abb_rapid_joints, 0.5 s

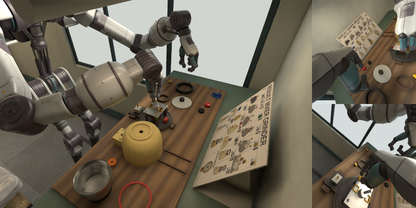R joints 76 22 -59 90 85 -79 -44, 666 84 131, 0 0 -100, -19 98 -1, 1, tips 22 48 152, 33 69 154, 9 70 154. L joints 53 39 -15 102 54 -87 -5, 740 303 195, 0 1 -100, -87 50 1, 13, tips 24 -35 133, 26 -82 136, 9 -55 92. Torso joints 517. Base. Camera 1026 -508 629, -40 67 -62, 87 50 -2
T_ROB_R: MoveAbsJ [75.7,22.0,-59.1,90.1,84.9,-78.8,-44.1], vmax, fine, tool0;
T_ROB_R: g_MoveTo 1.2;
T_ROB_R: Set_thumb [21.6,48.2,152.0];
T_ROB_R: Set_index [33.0,69.4,153.9];
T_ROB_R: Set_middle [8.9,70.0,153.6];
T_ROB_L: MoveAbsJ [53.3,38.7,-15.1,102.3,54.3,-87.5,-5.2], vmax, fine, tool0;
T_ROB_L: g_MoveTo 13.4;
T_ROB_L: Set_thumb [23.9,-34.5,133.3];
T_ROB_L: Set_index [25.6,-82.1,135.6];
T_ROB_L: Set_middle [8.6,-54.6,92.4];
Set_torso [517.4];
Set_base [0.0,0.0,0.0];

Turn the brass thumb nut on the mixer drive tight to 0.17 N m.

T_ROB_R: MoveAbsJ [70.5,24.9,-57.4,100.4,64.4,-71.7,-9.4], vmax, fine, tool0;
T_ROB_R: g_MoveTo 5.7;
T_ROB_R: Set_thumb [21.5,44.8,153.3];
T_ROB_R: Set_index [33.3,70.5,155.1];
T_ROB_R: Set_middle [8.8,71.0,154.8];
T_ROB_L: MoveAbsJ [53.4,38.7,-15.0,102.1,54.4,-87.4,-5.3], vmax, fine, tool0;
T_ROB_L: g_MoveTo 13.6;
T_ROB_L: Set_thumb [24.0,-34.2,133.3];
T_ROB_L: Set_index [25.6,-82.7,135.5];
T_ROB_L: Set_middle [8.6,-54.7,92.6];
